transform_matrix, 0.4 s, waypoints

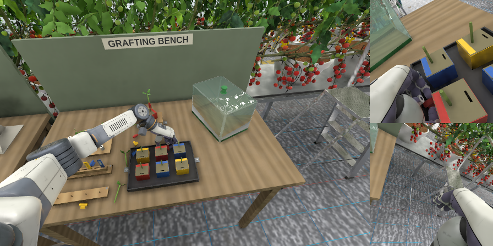R 393 -518 411, 0 0 -100, 100 0 0, 96, tips 15 -12 123, 21 106 124, 4 106 125, -13 107 122, -28 104 102. L 578 222 8, -21 -10 -97, -42 91 0, 8, tips 17 -29 106, 18 -60 108, 7 -43 75, -10 -41 66, -22 -39 60. Base. Head 15 45. Camera 129 20 664, 68 18 -71, 26 -97 0
right matrix: 0.000 1.000 0.000 0.393 1.000 0.000 0.000 -0.518 0.000 0.000 -1.000 0.411; gripper: 0.096; thumb: 0.015 -0.012 0.123; index: 0.021 0.106 0.124; middle: 0.004 0.106 0.125; ring: -0.013 0.107 0.122; little: -0.028 0.104 0.102
left matrix: -0.881 -0.421 -0.213 0.578 -0.409 0.907 -0.103 0.222 0.237 -0.003 -0.972 0.008; gripper: 0.008; thumb: 0.017 -0.029 0.106; index: 0.018 -0.060 0.108; middle: 0.007 -0.043 0.075; ring: -0.010 -0.041 0.066; little: -0.022 -0.039 0.060
base: 0.000 0.000 0.000
head: 0.258 0.784

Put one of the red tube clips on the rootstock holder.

right matrix: 0.000 1.000 0.000 0.393 1.000 0.000 -0.001 -0.517 -0.001 0.000 -1.000 0.411
left matrix: -0.881 -0.422 -0.213 0.578 -0.409 0.907 -0.103 0.222 0.237 -0.004 -0.972 0.008; gripper: 0.001; thumb: 0.018 -0.034 0.105; index: 0.019 -0.056 0.106; middle: 0.007 -0.043 0.070; ring: -0.010 -0.041 0.062; little: -0.021 -0.039 0.055
